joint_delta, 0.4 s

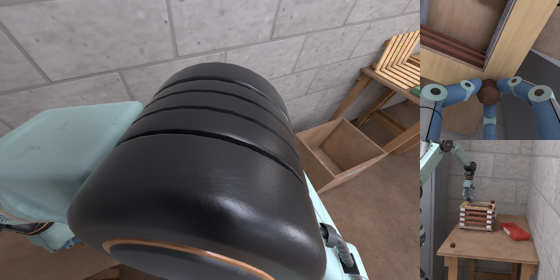R joints -68 26 92 -10 58 -109, 191 486 188, 0 1 -100, -100 -3 0, 23, tips 0 -20 146, 16 9 146, -17 10 146. Torso joints 242. Base. Head -13 53. Camera 47 194 682, 59 -13 -80, -22 -98 0

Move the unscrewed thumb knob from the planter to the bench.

R500501494499506248485t500510496i487491492m511493494 B500500500
